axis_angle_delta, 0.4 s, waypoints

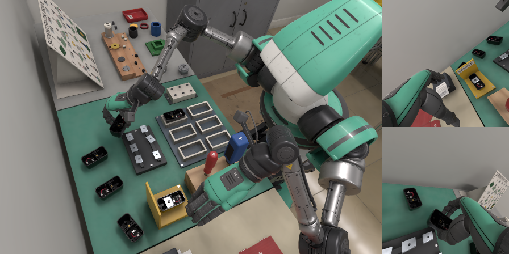R 684 -203 874, 2 0 -100, 74 -67 1, 35, tips 15 21 124, 23 71 126, 6 71 125, -10 41 57, -22 41 52. L 570 189 1003, 0 1 -100, -100 -1 0, 96, tips 15 12 123, 21 -106 124, 4 -106 125, -13 -107 122, -28 -104 102. Base. Camera 775 337 1584, -35 -49 -80, -89 45 11

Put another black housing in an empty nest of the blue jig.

right position: -9.7 3.7 0.1; rotation: 0.01 0.03 -1.00 22.6; gripper: 2.0; thumb: 0.1 1.8 -0.4; index: -0.1 -0.9 -0.2; middle: 0.0 -0.9 -0.3; ring: 0.0 0.1 -0.1; little: 0.0 0.0 0.0
left position: 0.0 0.0 0.0
base: 0.0 0.0 0.0
